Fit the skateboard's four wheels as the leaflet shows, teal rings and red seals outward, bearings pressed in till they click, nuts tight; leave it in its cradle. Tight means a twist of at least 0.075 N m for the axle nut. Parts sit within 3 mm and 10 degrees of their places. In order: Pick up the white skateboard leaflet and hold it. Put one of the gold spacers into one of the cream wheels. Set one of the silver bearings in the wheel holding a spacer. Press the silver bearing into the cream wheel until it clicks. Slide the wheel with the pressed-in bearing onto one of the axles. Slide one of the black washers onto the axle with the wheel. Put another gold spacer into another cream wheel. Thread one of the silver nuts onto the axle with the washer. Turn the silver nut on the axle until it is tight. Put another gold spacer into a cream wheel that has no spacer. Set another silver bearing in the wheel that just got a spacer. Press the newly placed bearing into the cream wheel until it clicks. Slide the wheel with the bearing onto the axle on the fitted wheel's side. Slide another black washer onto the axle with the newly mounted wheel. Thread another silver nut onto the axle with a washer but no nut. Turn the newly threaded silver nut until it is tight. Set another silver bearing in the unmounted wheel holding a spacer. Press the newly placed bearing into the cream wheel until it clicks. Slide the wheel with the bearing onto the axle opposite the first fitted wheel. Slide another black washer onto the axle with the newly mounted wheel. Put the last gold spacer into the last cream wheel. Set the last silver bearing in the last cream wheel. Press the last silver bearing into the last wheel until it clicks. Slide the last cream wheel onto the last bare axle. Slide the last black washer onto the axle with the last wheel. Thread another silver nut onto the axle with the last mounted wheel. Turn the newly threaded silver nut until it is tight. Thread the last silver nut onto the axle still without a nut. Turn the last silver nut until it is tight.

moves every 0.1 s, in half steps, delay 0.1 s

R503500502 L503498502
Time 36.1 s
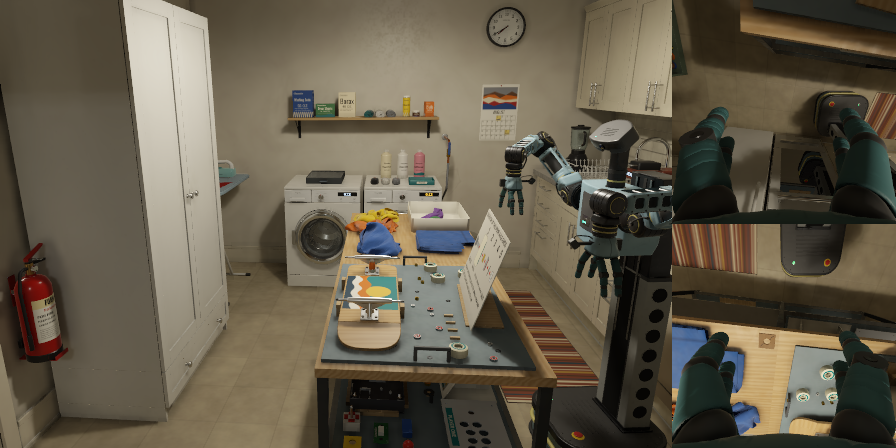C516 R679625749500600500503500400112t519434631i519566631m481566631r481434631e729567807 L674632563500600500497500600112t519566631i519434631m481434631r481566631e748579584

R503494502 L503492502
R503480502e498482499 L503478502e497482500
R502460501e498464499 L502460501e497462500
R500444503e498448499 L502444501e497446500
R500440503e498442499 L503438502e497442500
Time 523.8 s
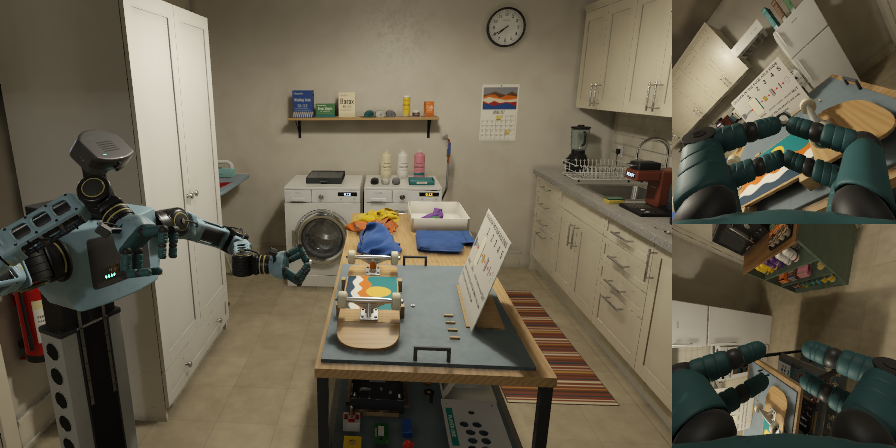C516 R412590485570561462433574495030t519477609i519523609m481523609r481477609e314591472 L480635611600500490493566425003t519509609i519490609m481495607r481506607e403638689

L510528500
L521552498
L531572495
L539590494
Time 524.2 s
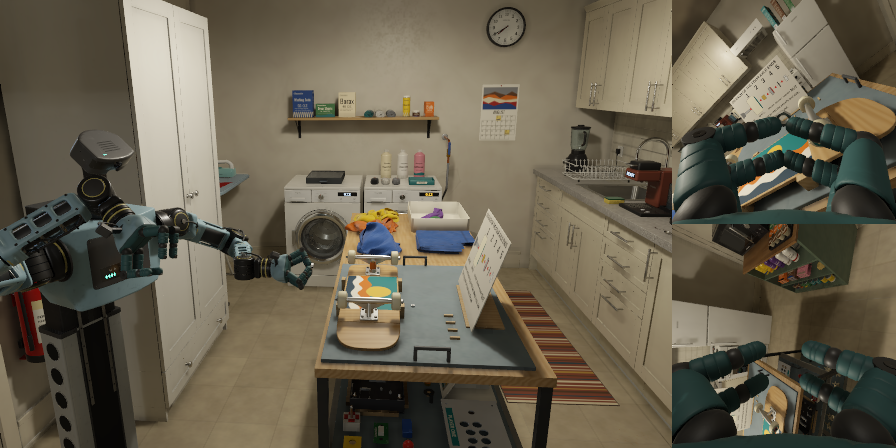C516 R412590485570561462433574495030t519477609i519523609m481523609r481477609e314591472 L482640611600500491493566425003t519509609i519490609m481495607r481506607e403642688

L544600494503502500500e497540470
L541598495e497536470
L537588497e499532470
L527568497e499526474
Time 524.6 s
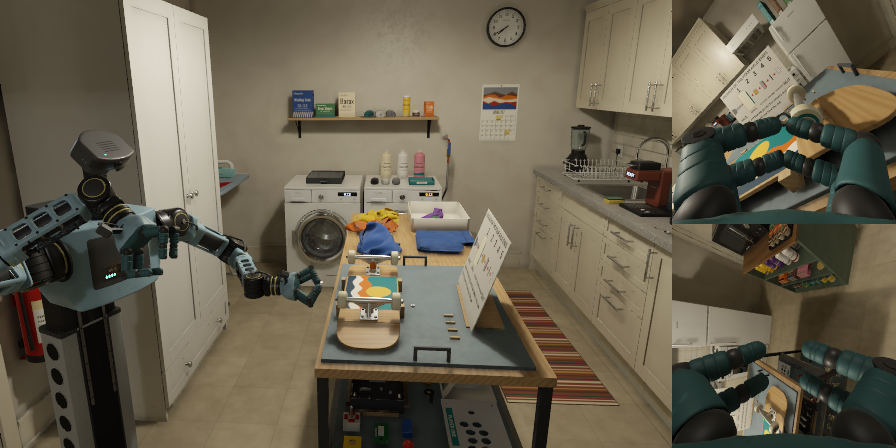C516 R412590485570561462433574495030t519477609i519523609m481523609r481477609e314591472 L490656609600500490493567426003t519509609i519490609m481495607r481506607e402648683

L520550497
L511530498
L504514501
hold
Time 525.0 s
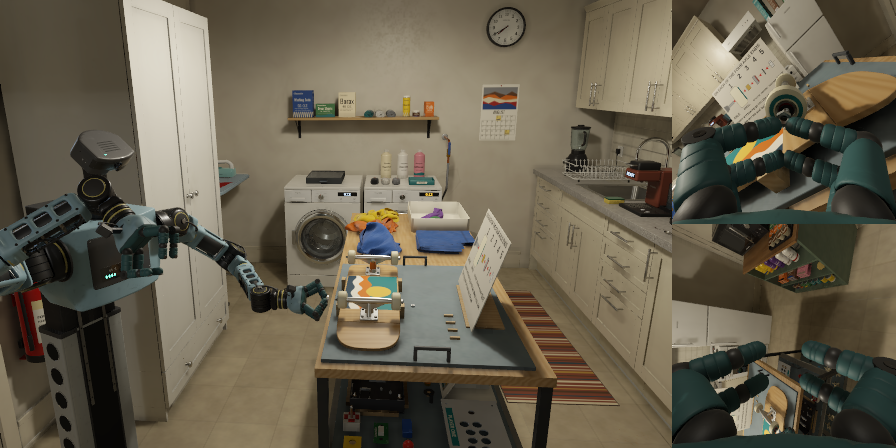C516 R412590485570561462433574495030t519477609i519523609m481523609r481477609e314591472 L493664609599500490493567426003t519509609i519490609m481495607r481506607e402651680

hold
hold
L502498501
L506498502
L512498501
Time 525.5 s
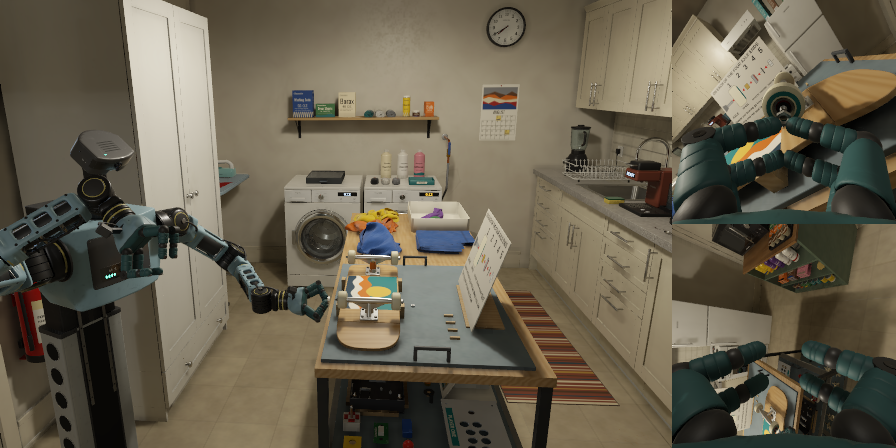C516 R412590485570561462433574495030t519477609i519523609m481523609r481477609e314591472 L494665609599500490492567426003t519509609i519490609m481495607r481506607e402651680

L513498499
L513498499
L513498499
L510498500
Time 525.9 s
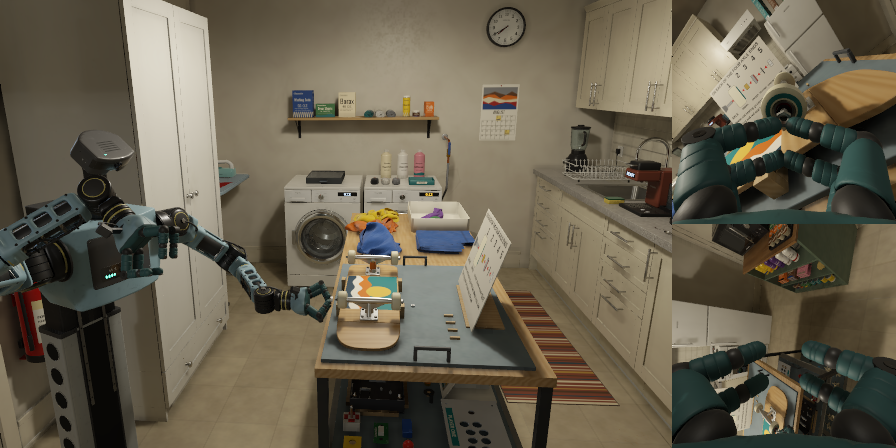C516 R412590485570561462433574495030t519477609i519523609m481523609r481477609e314591472 L496665609599500490492567426003t519509609i519490609m481495607r481506607e402651679

L509500501
L507500500
L507498500
L506498499
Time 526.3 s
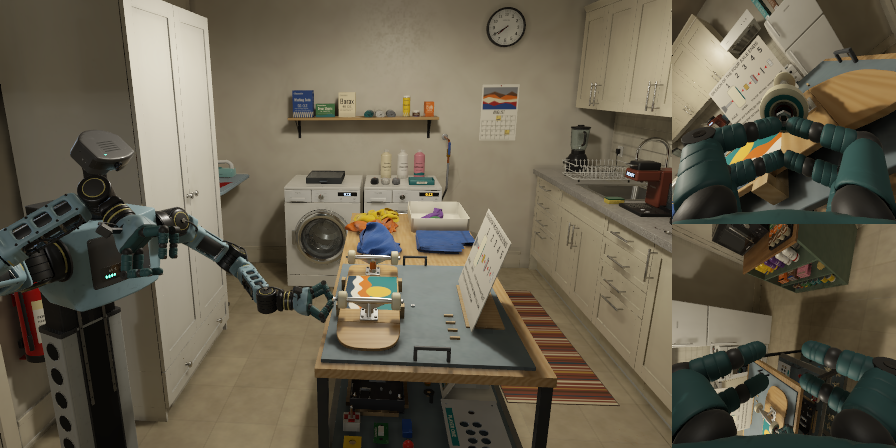C516 R412590485570561462433574495030t519477609i519523609m481523609r481477609e314591472 L498665609599500490492567426003t519509609i519490609m481495607r481506607e403651678

L506498499
hold
hold
hold
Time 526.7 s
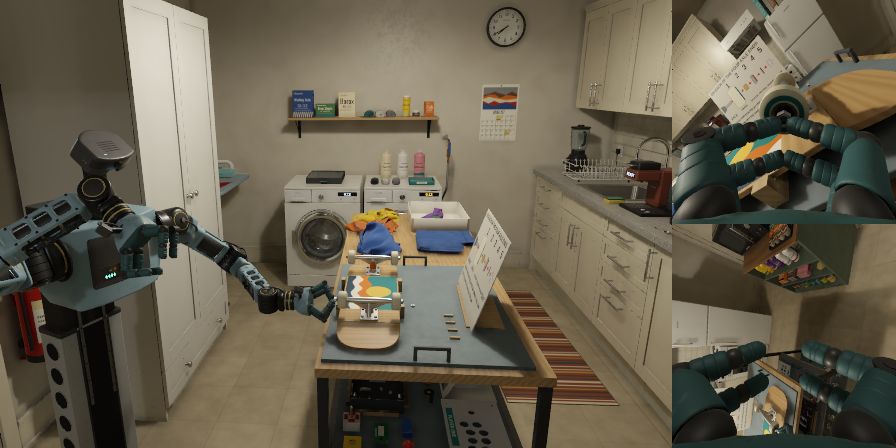C516 R412590485570561462433574495030t519477609i519523609m481523609r481477609e314591472 L498665609599500490492567426003t519509609i519490609m481495607r481506607e403652678

hold
L502494504528500498500t500493495i500510493m500507495r500493495
L501490506558500495500t500492494i500511492m500508494r500492494
L501484508596500490500e522466514
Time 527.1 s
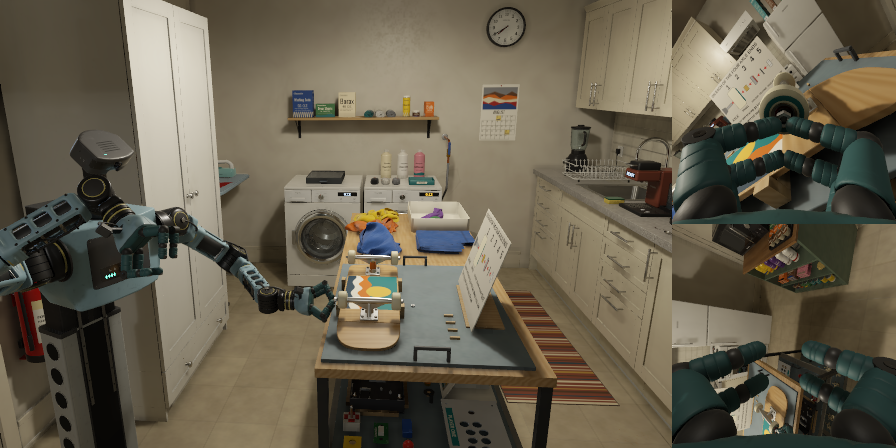C516 R412590485570561462433574495030t519477609i519523609m481523609r481477609e314591472 L499664609599500490493575435003t519509609i519490609m481495607r481506607e404650679

L501480508620500488500e527458514
L501476506637500488500e528456513
L500474503643498487500e526460509
L500474497645498486500e525464503
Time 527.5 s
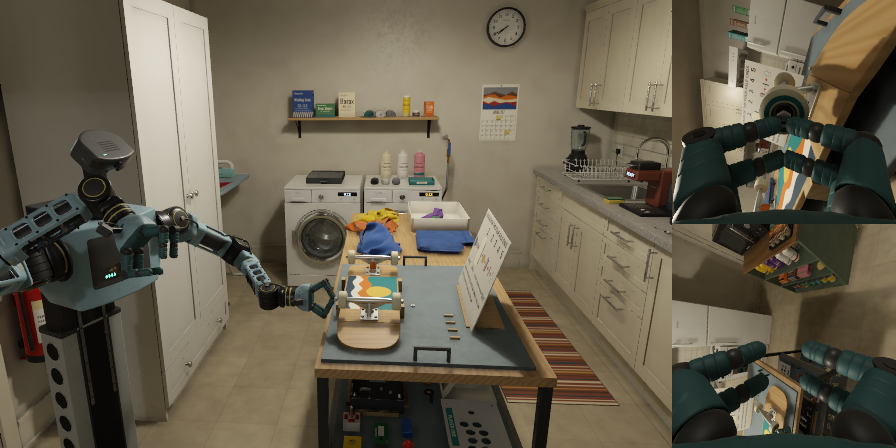C516 R412590485570561462433574495030t519477609i519523609m481523609r481477609e314591472 L499661610599500490500600499003t519509609i519490609m481495607r481506607e408644681

L500476493645500486500e524468500
L498478489645500486500e522472496
L499482484645500486500e523476492
L498486482645500486500e522480486
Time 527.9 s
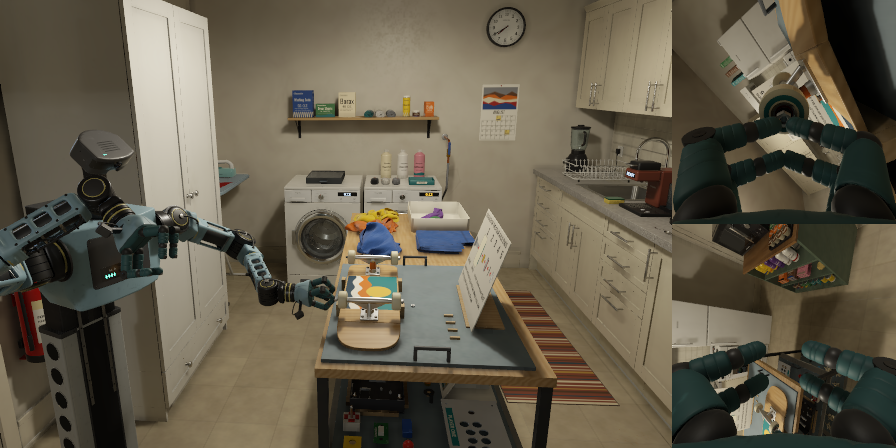C516 R412590485570561462433574495030t519477609i519523609m481523609r481477609e314591472 L499657609599500490507569572003t519509609i519490609m481495607r481506607e411639681

L498490479645500486500e523482485
L498494479645500486500
L498500476645500486500
L498504479645500486500
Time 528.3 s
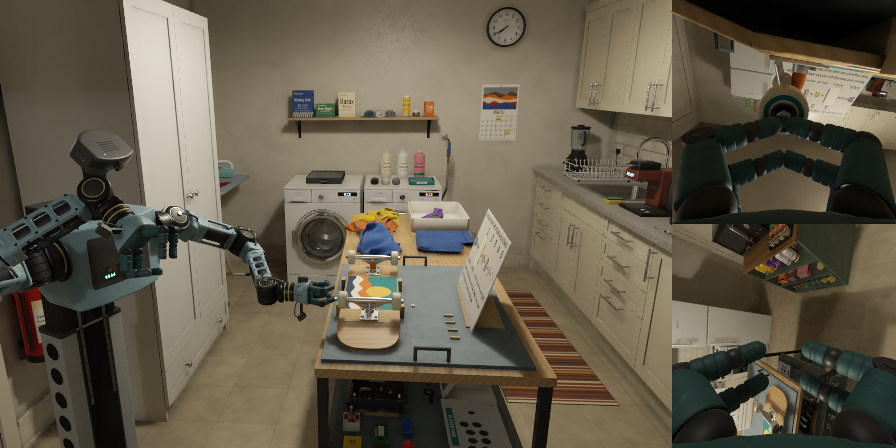C516 R412590484570561462433574495030t519477609i519523609m481523609r481477609e314591472 L498656606599500490510504599003t519509609i519490609m481495607r481506607e414636679

L498508479645500486500
L498514482644500485500
L499516484643500487500e520484480
L498520489643500487500
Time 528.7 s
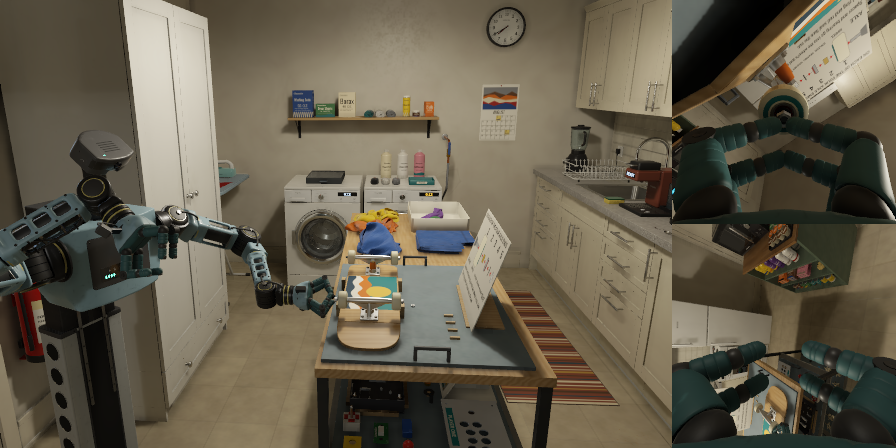C516 R412590484570561462433574495030t519477609i519523609m481523609r481477609e314591472 L498658602600500490506423563003t519509609i519490609m481495607r481506607e417635675

L500522493644500488500
L500522497644500488500
L500524503644500488500
L501522508643502487500
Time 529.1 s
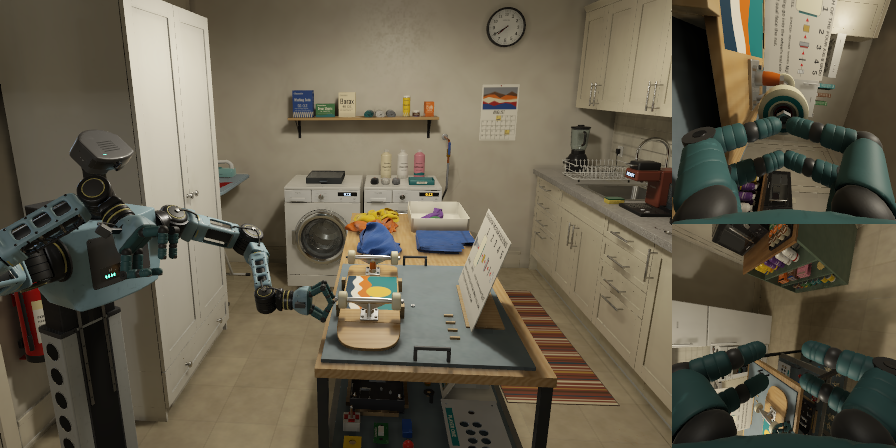C516 R412590484570561462433574495030t519477609i519523609m481523609r481477609e314591472 L498661600600500491499401487003t519509609i519490609m481495607r481506607e420632673

L501520513643502487500
L501518516643502487500
L500514520644500485500e510474500
L498510523644500485500
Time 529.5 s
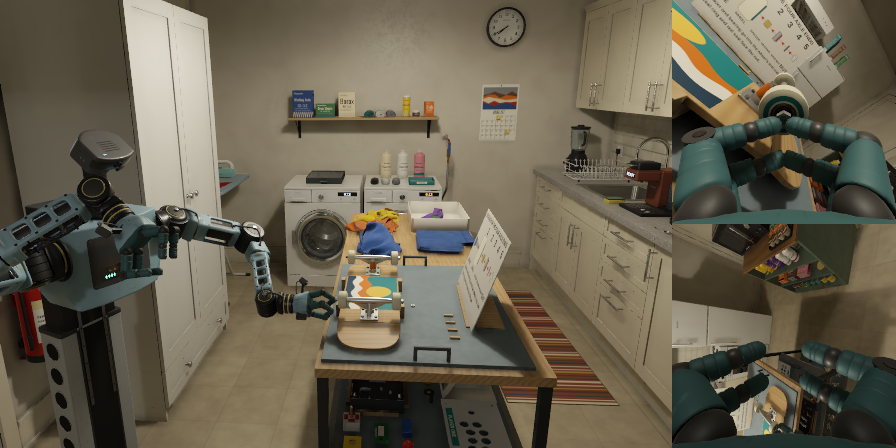C516 R412590484570561462433574495030t519477609i519523609m481523609r481477609e314591472 L498665602599500490492441419003t519509609i519490609m481495607r481506607e421630673

L497506525637500488500
L496502519599500493500
hold
hold
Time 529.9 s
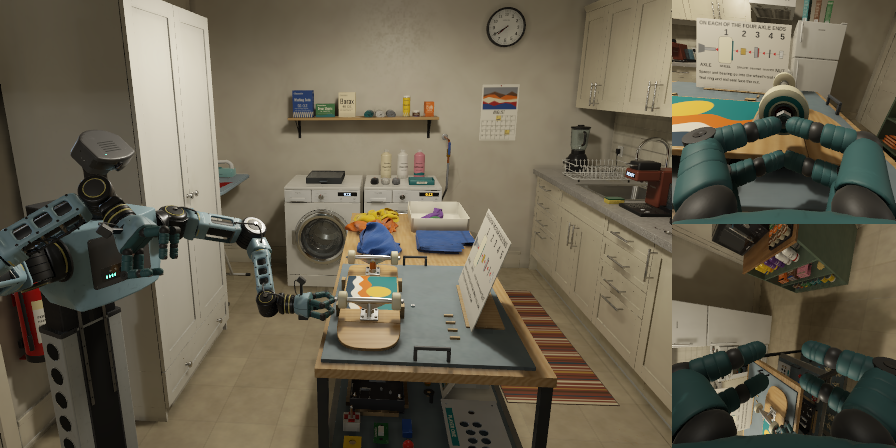C516 R412590484570561462433574495030t519477609i519523609m481523609r481477609e314591472 L498666605599500490490498401003t519509609i519490609m481495607r481506607e422626673

hold
hold
L494498501498500499500
R496498502
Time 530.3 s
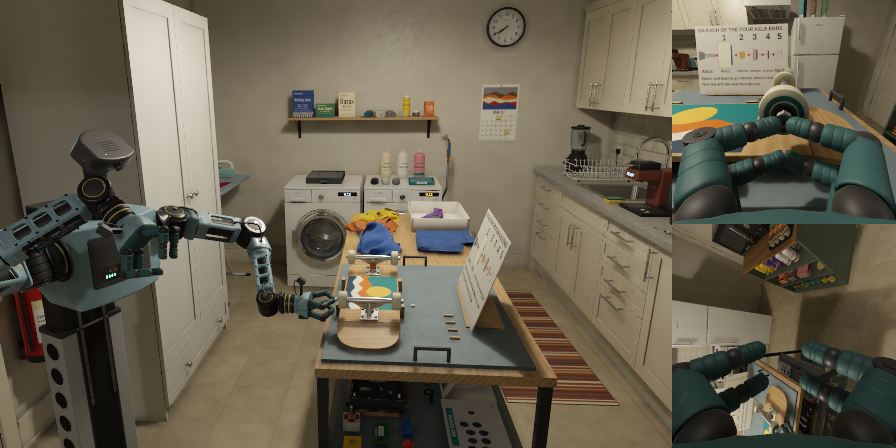C516 R412590484570561462433574495030t519477609i519523609m481523609r481477609e314591472 L498666605599501490490502401003t519509609i519490609m481495607r481506607e422626673

hold
hold
hold
L497498500t500496497i500506496m500504497r500496497
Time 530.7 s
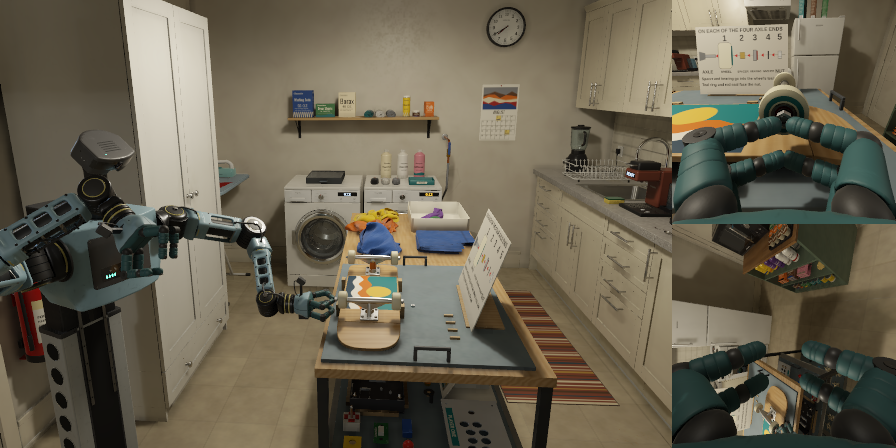C516 R412590484570561462433574495030t519477609i519523609m481523609r481477609e314591472 L498666605599500490490503401003t519509609i519490609m481495607r481506607e422626673

L500498500496500499500t500501500i500500499m500501500r500501500
L501498498484500501500t500502500i500498500m500498500r500502500
L501498496469500502500t500505500i500495500m500496500r500504500
L500496490432500505500t500508500i500492500m500490500r500508500
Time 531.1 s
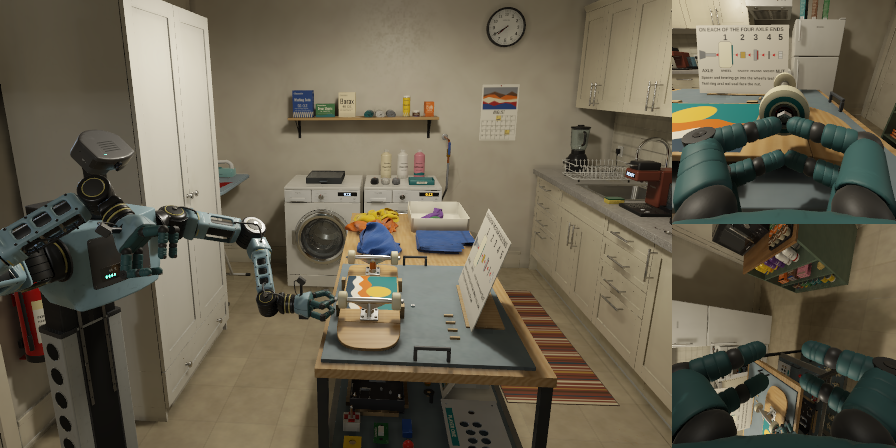C516 R412590485570561462433574495030t519477609i519523609m481523609r481477609e314591472 L499666605600500490490496401006t519511609i519489609m481493608r481508608e422627673

L497494483394500510500m500491501r500508501
L496490482366500512500t500504500i500496500m500492501r500507501
L496486482355500514500
L496480485350500513500e494518498
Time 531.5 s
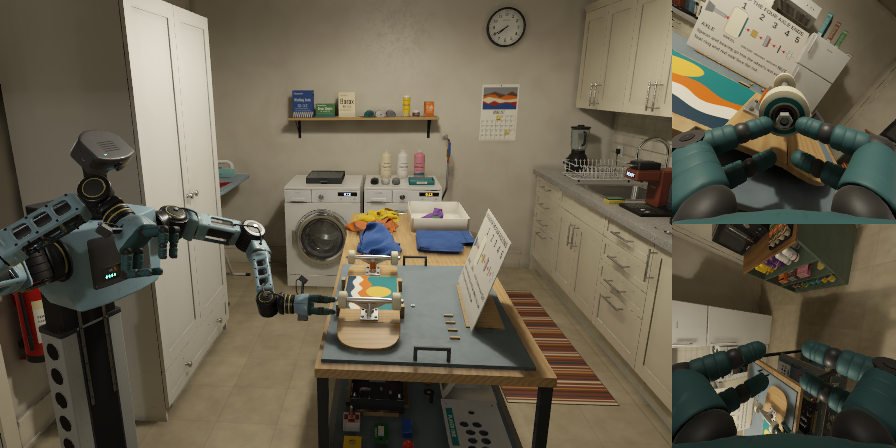C516 R412590485570561463433574495030t519477609i519523609m481523609r481477609e314591472 L499665602600500490493436424019t519518609i519483609m481484609r481516608e421630673

L497478488350500513500e494514501
L497476493350500513500r500501501
L497474498350500513500
L498474503349500514500
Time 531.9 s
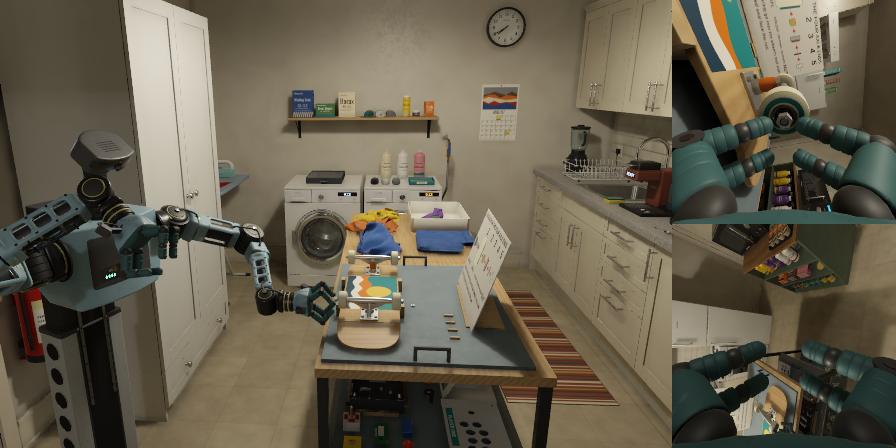C516 R412590484570561462433574495030t519477609i519523609m481523609r481477609e314591472 L498661601600500490500400498019t519518609i519483609m481483609r481517609e420632673

L499476509349500514500
L499478514350500513500
L500482517350500513500e486508517
L500486520350500513500
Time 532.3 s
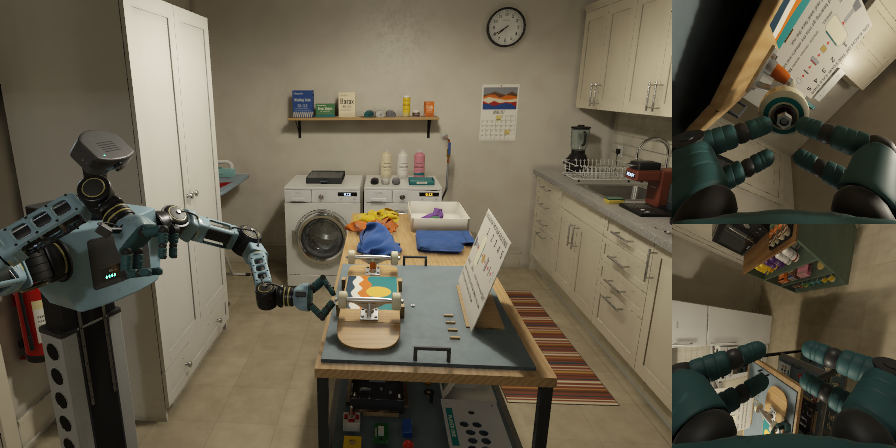C516 R412590485570561463433574495030t519477609i519523609m481523609r481477609e314591472 L498658602599500490507426567019t519518609i519483609m481483609r481517609e418634675

L501488523350500513500
L500494524350500513500
L500498524350500513500
L500504524350500513500
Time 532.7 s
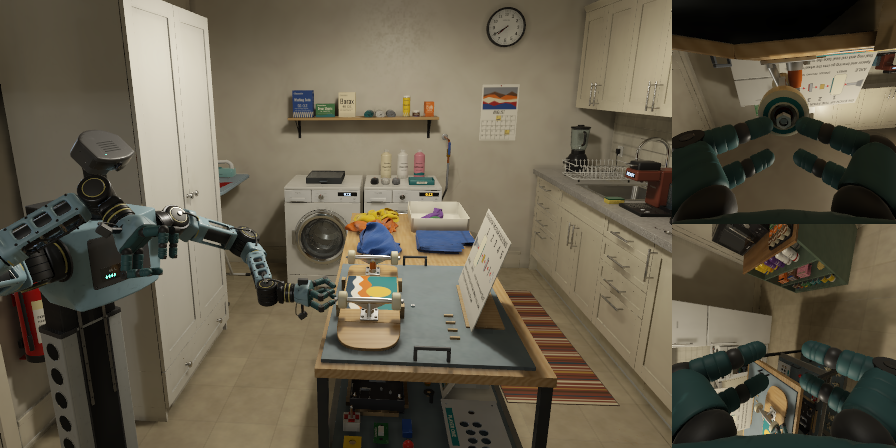C516 R412590485570561463433574495030t519477609i519523609m481523609r481477609e314591472 L499656606600500490510512599019t519518609i519483609m481483609r481517609e414637679

L499510522349500514500e482516512
L500514520349500514500
L500516517350500513500
L499520512350500513500
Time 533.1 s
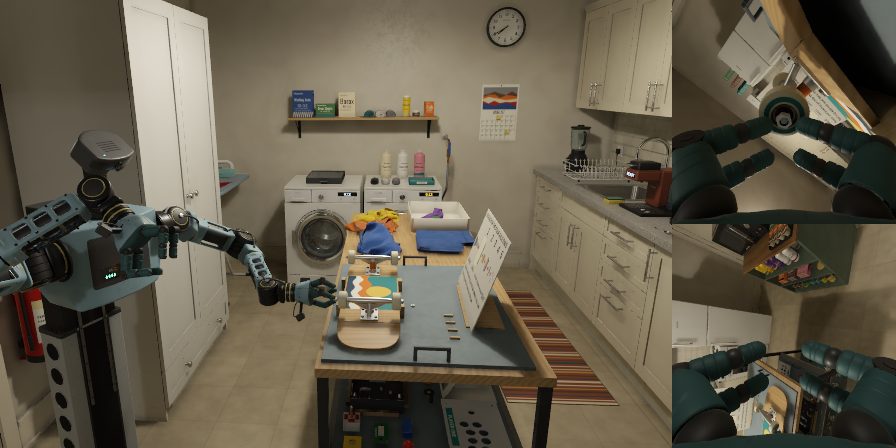C516 R412590485570561463433574495030t519477609i519523609m481523609r481477609e314591472 L499658609599500490506576564019t519518609i519483609m481483609r481517609e411639681

L497522508350500513500
L496522502349500514500e478538489
L497522498357500513500e478538486
L497514498397500510500
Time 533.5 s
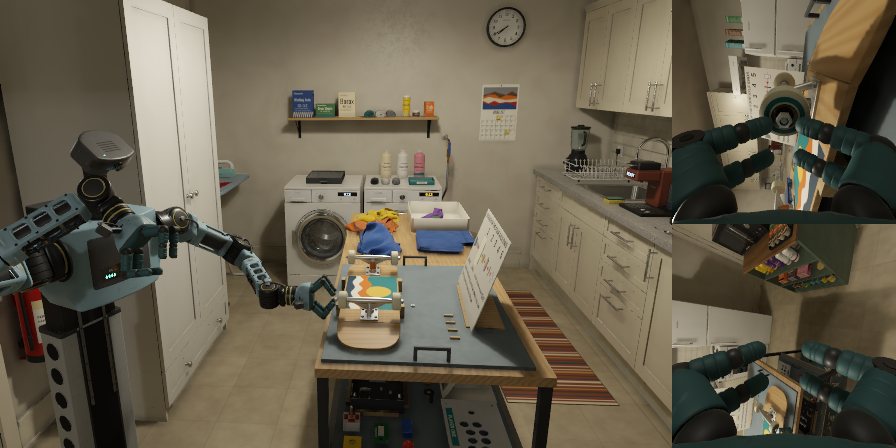C516 R412590485570561463433574495030t519477609i519523609m481523609r481477609e314591472 L499662610599500490497597475019t519518609i519483609m481483609r481517609e407646680

L498508499
hold
hold
hold
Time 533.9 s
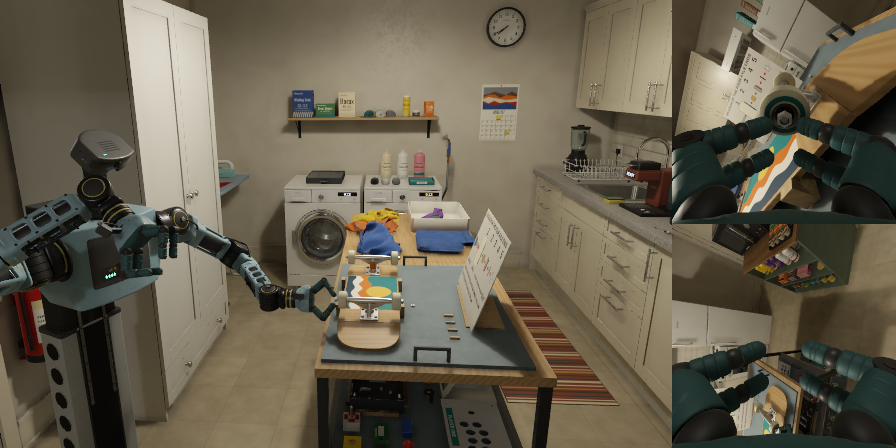C516 R412590485570561462433574495030t519477609i519523609m481523609r481477609e314591472 L499663610599500490495588452019t519518609i519483609m481483609r481517609e405648680

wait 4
L498498499
hold
hold
L497498500
hold
hold
Lt500495500i500505500m500505501r500495500
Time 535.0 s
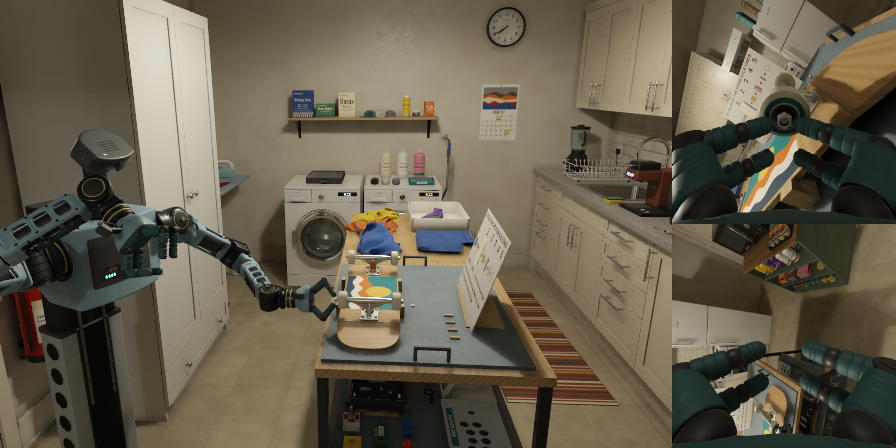C516 R412590485570561462433574495030t519477609i519523609m481523609r481477609e314591472 L499663609599500490495588453019t519518609i519483609m481483609r481517609e405648679

hold
Lt500495500i500505500m500505500r500495500
Lt500495500i500505500m500505500r500495500
Lt500495500i500505500m500505500r500495500
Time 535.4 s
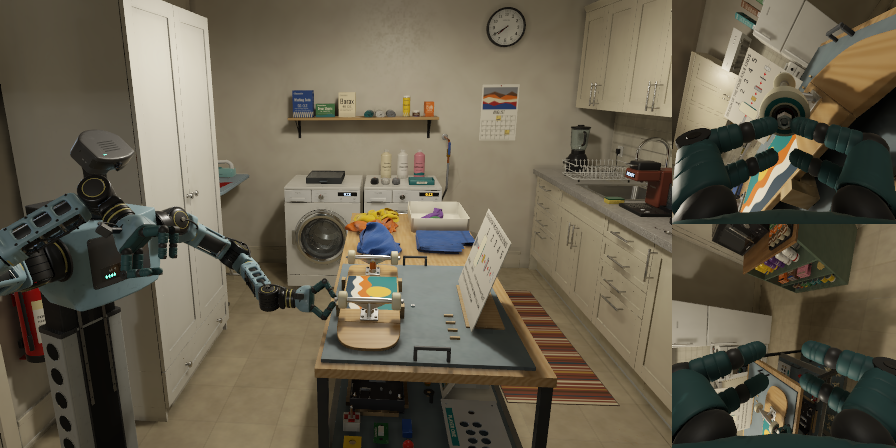C516 R412590485570561462433574495030t519477609i519523609m481523609r481477609e314591472 L499663609599500490495588453009t519513609i519487609m481487609r481513609e405648679

Lt500495500i500505500m500505500r500495500
Lt500500499i500505500m500505500r500495500
Lt500499499i500501499m500501499r500499499
Lt500496497i500505496m500503497r500497497
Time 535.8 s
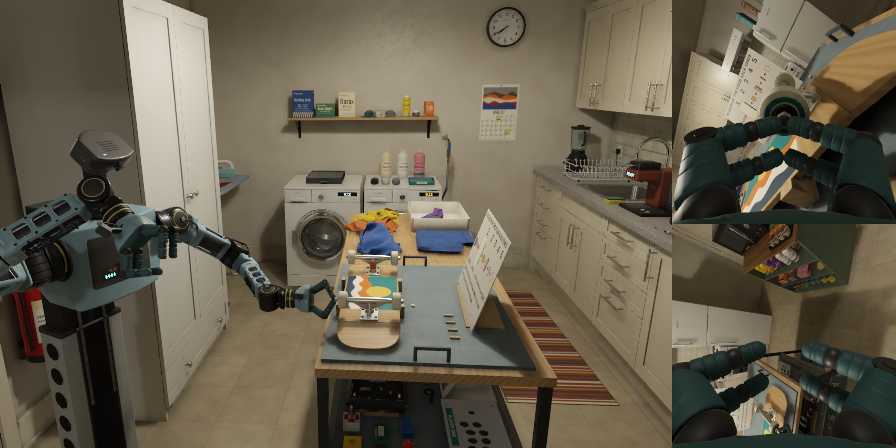C516 R412590485570561462433574495030t519477609i519523609m481523609r481477609e314591472 L499663609599500490495588453003t519510610i519491610m481493609r481507609e405648679

Lt500493495i500508493m500507493r500493493
Lt500492494i500511491m500509492r500491492
hold
L499496502514500498500t500492494
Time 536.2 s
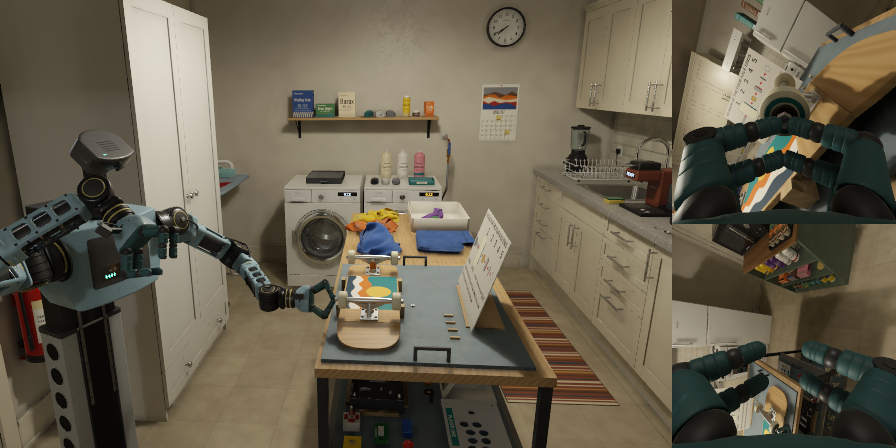C516 R412590485570561462433574495030t519477609i519523609m481523609r481477609e314591472 L499663609599500490495588453003t519510609i519491609m481495607r481506607e405648679

L499492504540500496500m500507495r500493495
L499486504575500492500
L499480504609500490500
L499478502630500488500e525464506
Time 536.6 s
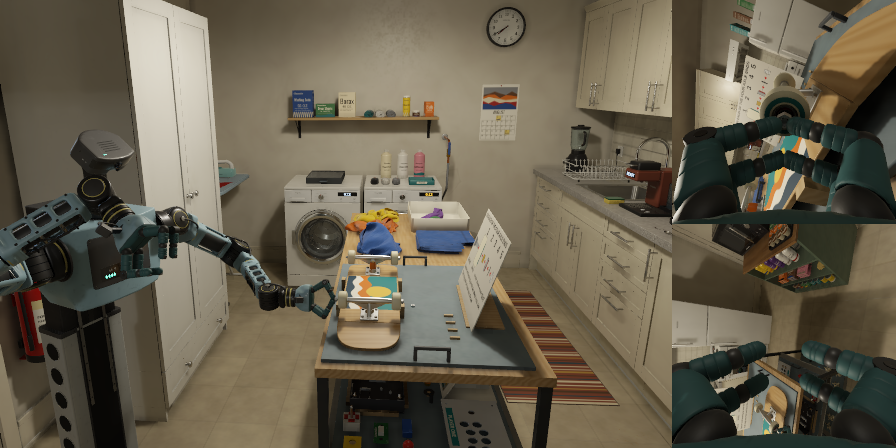C516 R412590485570561462433574495030t519477609i519523609m481523609r481477609e314591472 L499662610599500490497597476003t519510609i519491609m481495607r481505607e406646680

L500476497641498486500e528462503
L499476492645500486500
L498478489645500486500
L499482484645500486500
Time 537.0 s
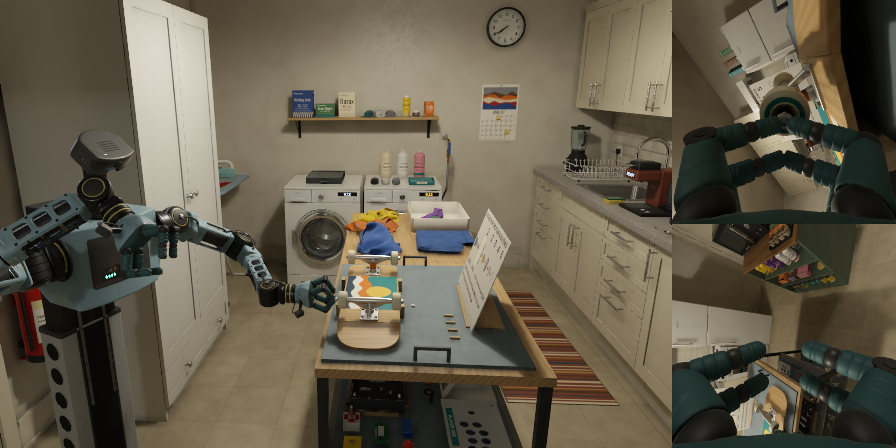C516 R412590485570561462433574495030t519477609i519523609m481523609r481477609e314591472 L499658609599500490506579560003t519510609i519491609m481495607r481505607e411639681

L498484482645500486500
L498488479645500486500
L498494479645500486500e523482482
L496498478645500486500e524482480
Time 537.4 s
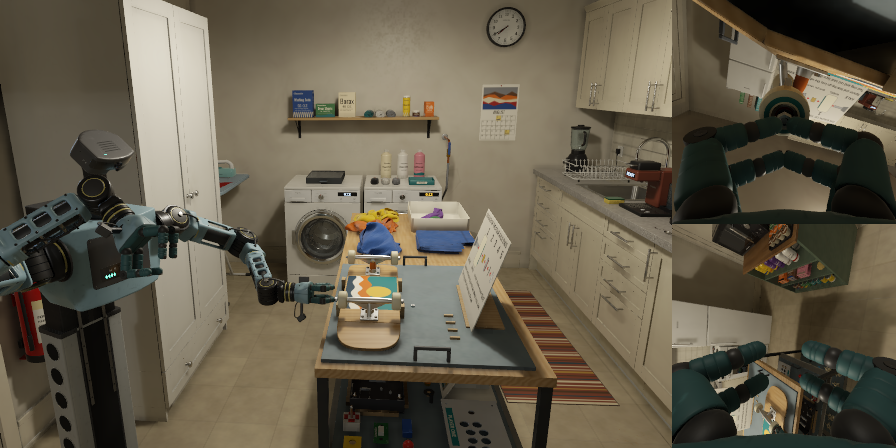C516 R412590485570561462433574495030t519477609i519523609m481523609r481477609e314591472 L499656606599501490510509599003t519510609i519491609m481495607r481505607e414637679

L496502478647500485500
L498508479647500485500
L498512482645500486500
L498516486645500486500
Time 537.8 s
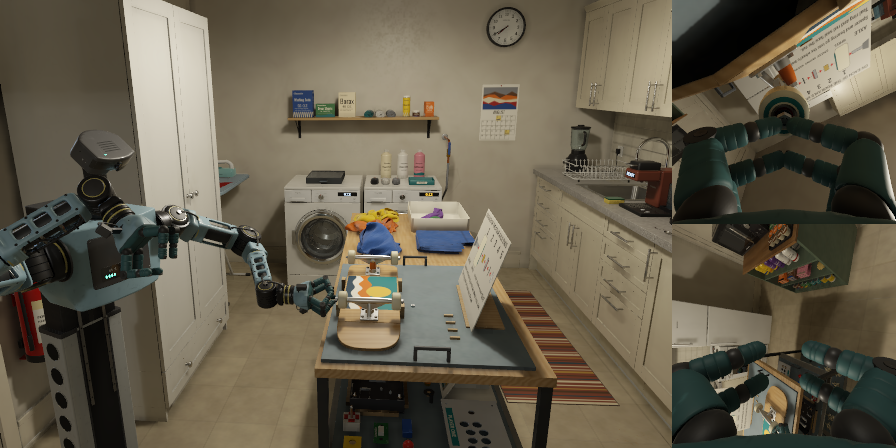C516 R412590485570561462433574495030t519477609i519523609m481523609r481477609e314591472 L498658602600500490507433573003t519510609i519491609m481495607r481505607e417634676

L498518489647500488500
L497520493647500488500e517484483
L500520497647500488500
L500520503645500486500
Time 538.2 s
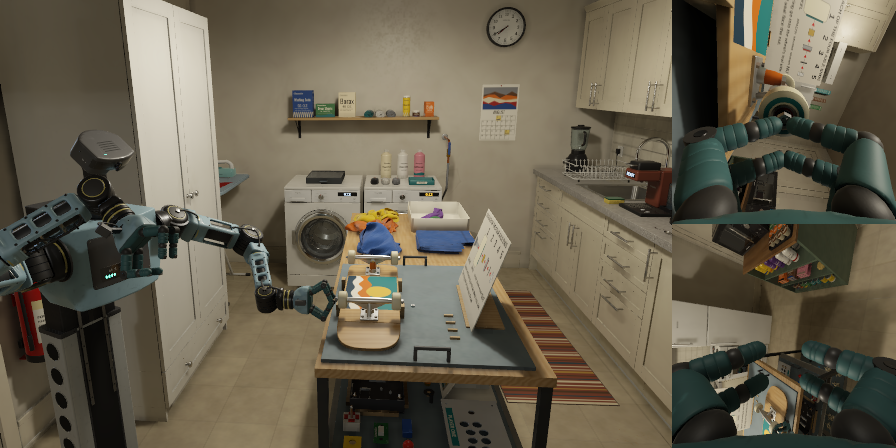C516 R412590485570561462433574495030t519477609i519523609m481523609r481477609e314591472 L498660601600500490501401510003t519510609i519491609m481495607r481505607e419633674

L500520507645500486500
L501518513645500486500
L501516516647500488500
L500512520647500488500e510474500
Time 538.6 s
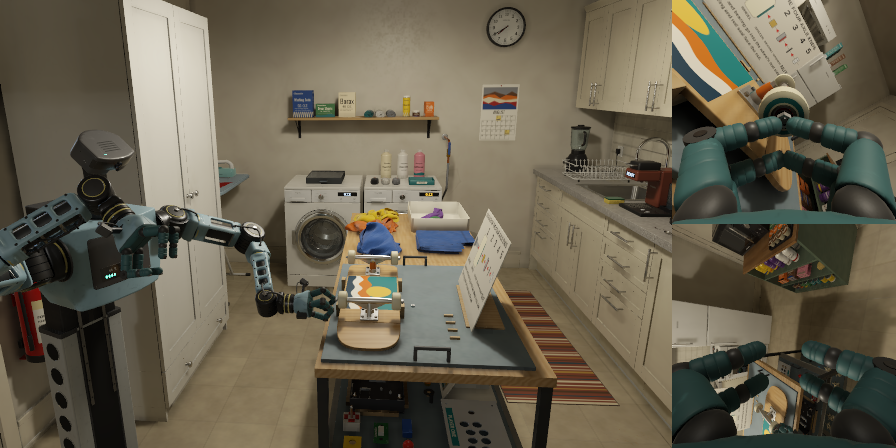C516 R412590485570561462433574495030t519477609i519523609m481523609r481477609e314591472 L499664602600500490493433426003t519510609i519490609m481495607r481505607e421630672

L501508523647500488500
L500504520621500489500
L501502513576500493500
hold
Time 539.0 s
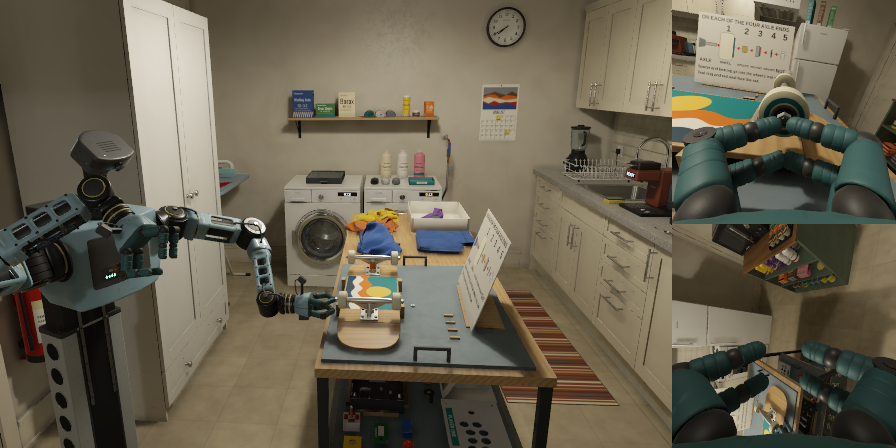C516 R412590485570561462433574495030t519477609i519523609m481523609r481477609e314591472 L499666605599500490490497401003t519510609i519490609m481495607r481505607e422626673

L499500502510500500500
hold
hold
hold
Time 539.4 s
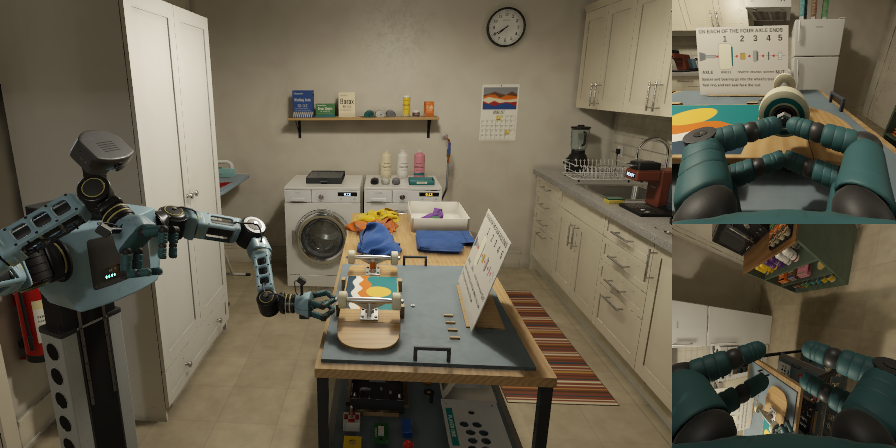C516 R412590485570561462433574495030t519477609i519523609m481523609r481477609e314591472 L499666605600500490490502401003t519509609i519490609m481495607r481505607e422626673

Lt500494496i500509493m500506496r500494496
L500500500497500500500t500498499i500503498m500502499r500498499
L498500499487500501500t500501500i500499500m500499500r500501500
L498498496470500503500t500504500i500496500m500497500r500503500
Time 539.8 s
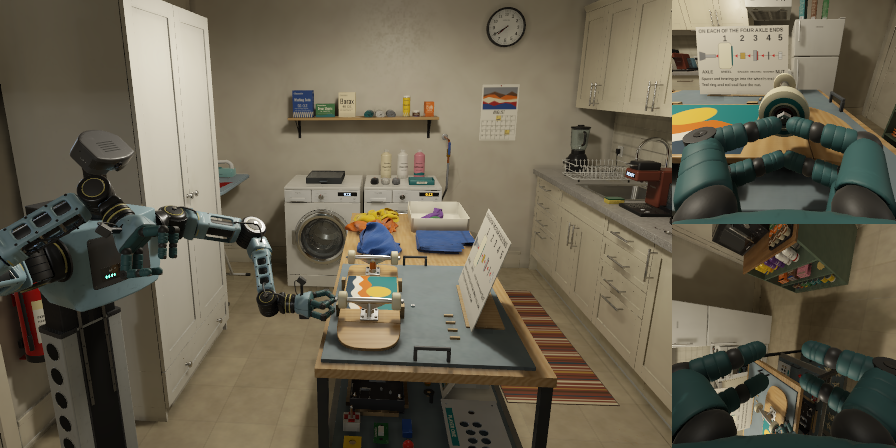C516 R412590485570561462433574495030t519477609i519523609m481523609r481477609e314591472 L499666605600500490490500400003t519510609i519490609m481494607r481506607e422626673

L498496489434500506500t500506500i500494500m500495500r500505500
L497492483394500510500t500507500i500493500m500491501r500509501
L496488482366500512500
L496484482353500512500m500493502r500507502
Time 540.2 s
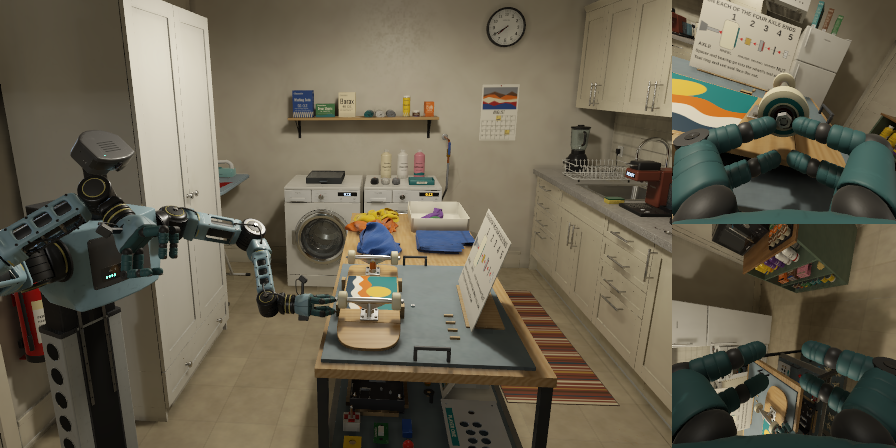C516 R412590485570561462433574495030t519477609i519523609m481523609r481477609e314591472 L499665603599500490491462408015t519516609i519485609m481488608r481512608e422628673

L496480485350500513500m500496501r500504501e494518498
L497478488350500513500e494516498
L497476493350500513500e493512503
L498476499350500513500
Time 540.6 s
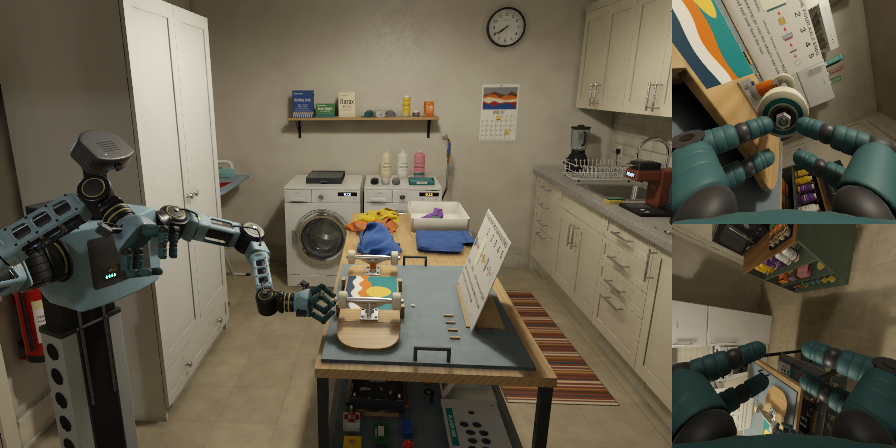C516 R412590485570561462433574495030t519477609i519523609m481523609r481477609e314591472 L499662601599500490497406467019t519517609i519483609m481483609r481517609e421631673

L499476504350500513500
L500476507349500514500
L499478512349500514500
L501480516350500513500
